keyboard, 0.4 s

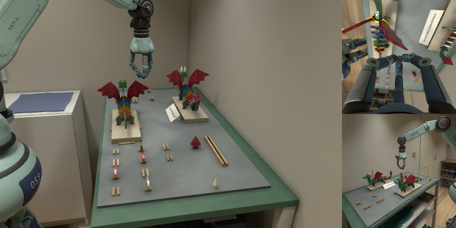R -112 284 1077, 0 100 0, 99 0 -16, 9, tips 0 -12 146, 12 7 146, -9 6 146. Base. Camera 514, 0 39 92, 100 -1 0

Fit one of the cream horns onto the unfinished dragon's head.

> a62 f1 w55 q16 x9
